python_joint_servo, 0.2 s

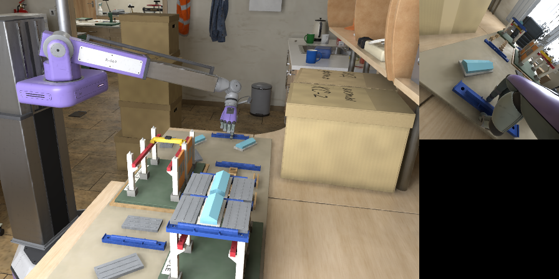R joints -34 74 307 -31 -92 121, 707 322 27, 0 3 -100, 12 -99 -3, 11, tips 15 27 121, 16 69 123, 6 36 86, -8 31 77, -18 32 70. Torso joints 695. Base. Camera 1066 -1262 673, -26 89 -38, 96 29 2
arm.servo_j([-0.593, 1.297, 0.307, -0.543, -1.600, 2.112])
arm.gripper.move(0.011)
arm.move_thumb(0.015, 0.027, 0.121)
arm.move_index(0.016, 0.069, 0.123)
arm.move_middle(0.006, 0.036, 0.086)
arm.move_ring(-0.008, 0.031, 0.077)
arm.move_little(-0.018, 0.032, 0.070)
torso.move(0.695)
base.move(0.000, 0.000, 0.000)

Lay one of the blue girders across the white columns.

arm.servo_j([-0.593, 1.296, 0.307, -0.543, -1.599, 2.113])
arm.move_thumb(0.015, 0.028, 0.121)
arm.move_index(0.016, 0.068, 0.122)
arm.move_middle(0.006, 0.036, 0.087)
